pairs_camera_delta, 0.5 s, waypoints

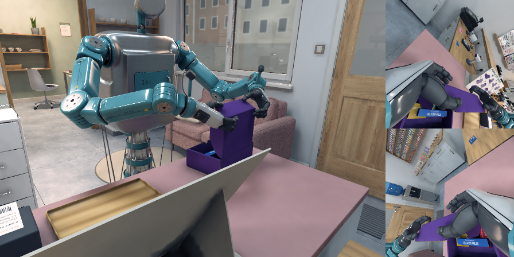R 112 -51 800, 61 -17 78, 61 72 -33, 52, tips 15 13 124, 21 80 126, 4 81 126. L 218 -86 922, -69 28 -67, -61 -72 33, 52, tips 15 -13 124, 21 -80 126, 4 -81 126. Base. Camera 1223, 2 -95 -31

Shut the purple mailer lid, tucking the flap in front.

R: position x=-17 y=+10 z=+31 rotation rx=-14.6 ry=+3.7 rz=-14.4 thumb thumb_x=+0 thumb_y=-1 thumb_z=+0 index index_x=+0 index_y=+0 index_z=+0 middle middle_x=+0 middle_y=+0 middle_z=+0 | L: position x=-29 y=+14 z=+17 rotation rx=-12.3 ry=+5.5 rz=-15.8 grip=+1 thumb thumb_x=+0 thumb_y=+0 thumb_z=+0 index index_x=+0 index_y=+0 index_z=+0 middle middle_x=+0 middle_y=+0 middle_z=+0 | base forward=+0 left=+0 turn_left=+0.0
